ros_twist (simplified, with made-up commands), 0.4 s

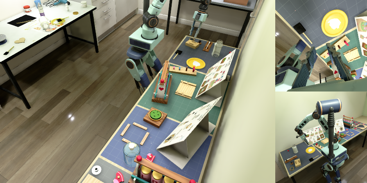R 348 238 257, -7 -29 -95, 96 -27 1, 37. Base. Camera 716 -1442 1141, -35 63 -70, 87 49 1

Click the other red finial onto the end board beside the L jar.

twist: {linear: {x: 0.000, y: 0.000, z: 0.000}, angular: {x: 0.00, y: 0.00, z: 0.00}}
gripper: {position: 0.037}
cmd_vel: {linear: {x: 0.000, y: 0.141}, angular: {z: -0.005}}
